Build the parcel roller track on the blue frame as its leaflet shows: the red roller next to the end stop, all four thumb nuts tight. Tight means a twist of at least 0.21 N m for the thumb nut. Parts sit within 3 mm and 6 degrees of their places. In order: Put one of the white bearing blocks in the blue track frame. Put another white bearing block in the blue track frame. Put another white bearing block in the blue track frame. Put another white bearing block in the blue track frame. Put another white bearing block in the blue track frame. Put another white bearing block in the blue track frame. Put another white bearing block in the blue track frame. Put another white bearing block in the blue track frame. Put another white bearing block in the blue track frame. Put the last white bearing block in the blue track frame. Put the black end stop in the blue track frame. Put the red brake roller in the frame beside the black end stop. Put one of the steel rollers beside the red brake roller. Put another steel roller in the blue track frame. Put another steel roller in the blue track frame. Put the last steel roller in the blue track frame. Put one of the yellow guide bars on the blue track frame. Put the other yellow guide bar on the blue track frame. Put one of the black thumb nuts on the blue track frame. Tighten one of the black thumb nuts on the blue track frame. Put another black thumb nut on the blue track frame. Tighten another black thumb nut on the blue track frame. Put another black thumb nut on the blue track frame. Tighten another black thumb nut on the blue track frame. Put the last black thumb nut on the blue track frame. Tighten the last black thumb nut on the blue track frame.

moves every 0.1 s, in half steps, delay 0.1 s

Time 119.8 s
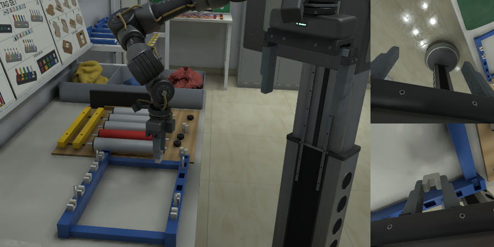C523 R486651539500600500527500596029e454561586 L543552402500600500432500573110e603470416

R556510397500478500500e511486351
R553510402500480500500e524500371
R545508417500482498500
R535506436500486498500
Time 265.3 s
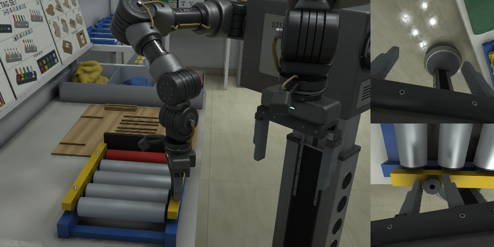C523 R498650488500600500474500596037e467544527 L543582402500600500432500573110e603500416

R500500500500386500500
R500498500500386500500e504490497
R500498500500386500500
R500500500500384500500e500500500
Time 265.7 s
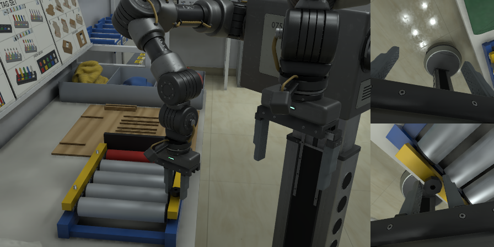C523 R498650488500600500413500550037e469540525 L543582402500600500432500573110e603500416

R500500500500384500500e495504505
R500500502500386500500
R500500500500386500500e500500500
R500500500500384500500
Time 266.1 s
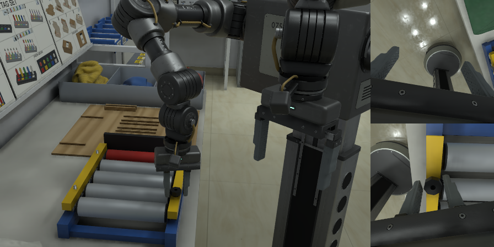C523 R497650488500600500406500465037e469540525 L543582402500600500432500573110e603500416

R500500500500384500500e504494497
R500498500500384500500e498500502
R500500502500386500500
R500500500500384500500e496508503
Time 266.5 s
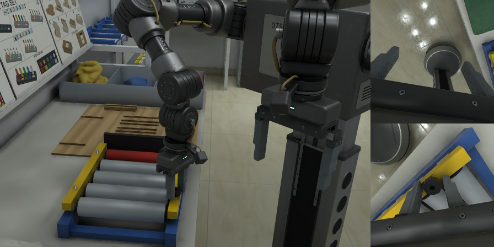C523 R498649488500600500450500413037e469539525 L543582402500600500432500573110e603500416

R498500500500384500500
R500500500502384500500
R500500500500408500500
R502500500500450500500
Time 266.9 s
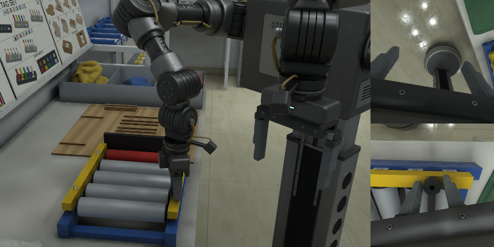C523 R497650488500600500535500406037e470538524 L543582402500600500432500573110e603500416

hold
hold
hold
R500498500500500500463
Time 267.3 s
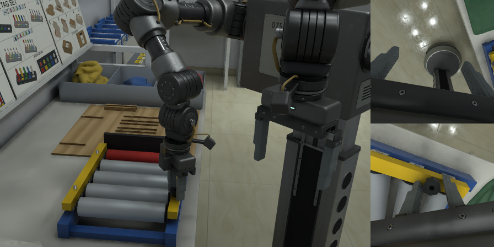C523 R498650488500600500547500412037e470538524 L543582402500600500432500573110e603500416

hold
hold
R500500500
hold
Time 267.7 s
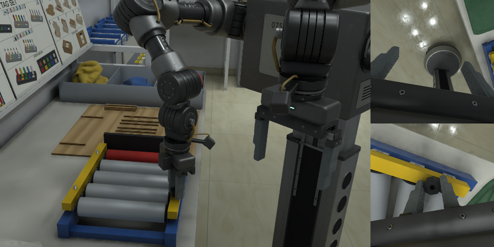C523 R497649488500600500547500412027e470537524 L543582402500600500432500573110e603500416

hold
R500500500500524500500
R500500500500566500500
R500500500500600500500
R500500500500612500500
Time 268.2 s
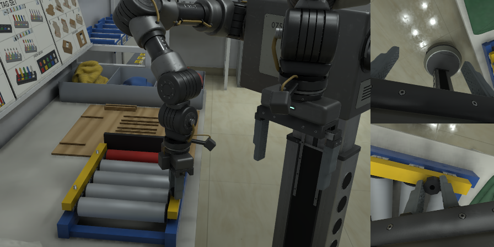C523 R497649488500600500530500405027e469539525 L543582402500600500432500573110e603500416

R500500500500614500500
R500500500500616500500
R500500500500614500500
R500500500500614500500
